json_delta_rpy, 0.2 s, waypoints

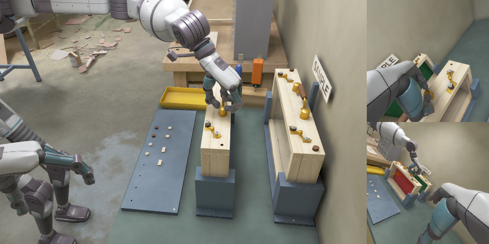R 618 -516 347, 25 15 -96, 84 46 30, 119, tips 21 -14 152, 30 130 154, 6 130 155. L 931 -112 269, 0 2 -100, -90 43 1, 4, tips 25 -40 133, 26 -76 135, 9 -54 93. Base. Camera 953 -829 783, -16 77 -62, 99 15 -6

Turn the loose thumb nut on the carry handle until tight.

{"right": {"position": {"x": 1.9, "y": 0.2, "z": -0.8}, "rotation": {"roll": 0.0, "pitch": 0.1, "yaw": 0.0}, "thumb": {"thumb_x": -0.1, "thumb_y": 0.1, "thumb_z": 0.0}}, "left": {"position": {"x": 3.4, "y": 1.2, "z": -7.0}, "rotation": {"roll": -0.4, "pitch": 0.2, "yaw": -18.0}, "grip": 0.02, "thumb": {"thumb_x": -3.0, "thumb_y": -2.0, "thumb_z": 1.0}, "index": {"index_x": 0.1, "index_y": 0.6, "index_z": 0.8}, "middle": {"middle_x": 0.0, "middle_y": -0.1, "middle_z": 0.0}}, "base": {"forward": 0.1, "left": 0.2, "turn_left": 0.0}}
